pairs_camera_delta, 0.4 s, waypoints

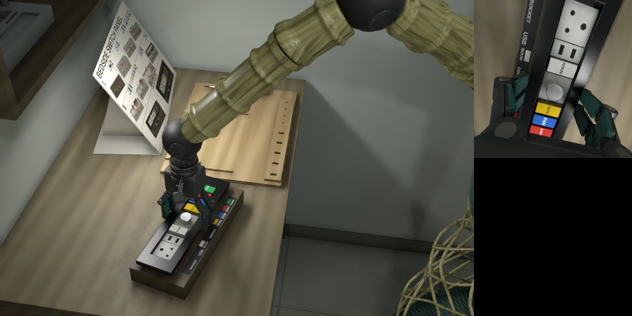R -116 135 1400, 0 76 65, -92 -26 30, 87. Base. Camera 1868, 0 -76 -65

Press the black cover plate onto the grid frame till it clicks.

position x=+0 y=+5 z=+5 rotation rx=+0.0 ry=+0.0 rz=+0.1 grip=-10 | base forward=+0 left=+0 turn_left=+0.0
